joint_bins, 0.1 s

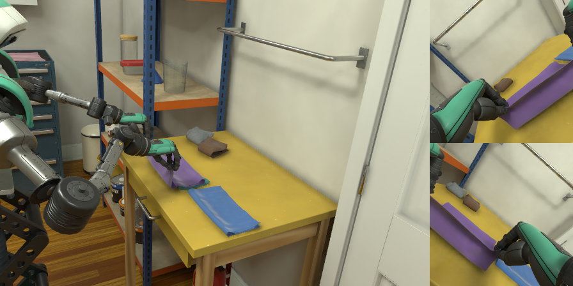R joints 44 53 -57 123 7 -60 65, 533 -131 954, 43 6 -90, 89 12 44, 0, tips 14 40 125, 23 50 126, 4 51 126, -13 47 122, -28 49 110. L joints 57 51 -71 121 6 -63 72, 539 101 957, 44 -6 -90, -89 13 -45, 0, tips 14 -41 126, 23 -50 125, 3 -50 126, -13 -47 122, -28 -49 109. Torso joints 283. Base. Camera 63 -1183 1515, 48 79 -38, 87 -49 7

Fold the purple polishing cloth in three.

138 122 128 117 149 121 116 0 128 128 128 128 128 128 128 128 128 128 128 128 128 128 128 135 122 129 117 147 126 117 0 128 128 128 128 128 128 128 128 128 128 128 128 128 128 128 128 128 128 128
